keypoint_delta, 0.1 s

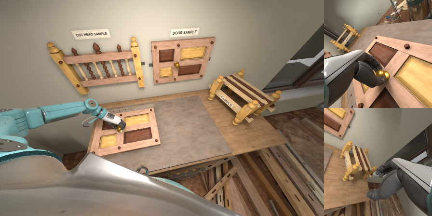R 549 285 209, 9 98 19, 41 -21 89, 58, tips 15 11 125, 21 84 126, 5 84 126. L -284 629 357, 0 100 1, -100 0 3, 23, tips 17 -28 125, 23 -66 125, 7 -66 125. Base. Head 19 50. Camera 702, 0 77 64, 100 0 0

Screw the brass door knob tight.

R500500501499502496503500504t500500500i500501500m500500500 L500500502521500513483500486t496490497i499503499m500506498 B500500500 E500500
